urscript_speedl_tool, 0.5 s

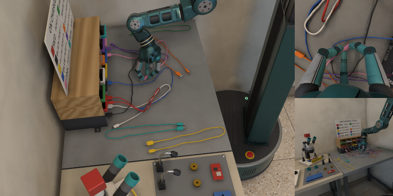R -63 1023 941, -13 98 -12, -89 -6 45, 13, tips 0 -10 153, 21 12 154, -9 5 153. Base. Camera 1058, -5 78 62, 100 6 0

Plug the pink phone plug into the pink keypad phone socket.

speedl(in_tool([0.000, 0.000, 0.000, 0.00, 0.00, 0.00]), a=5)
rq_move(255)
set_thumb([0.000, -0.006, 0.003])
set_index([-0.013, -0.007, -0.003])
set_middle([-0.002, 0.000, 0.000])
set_base([0.000, 0.000, 0.000])
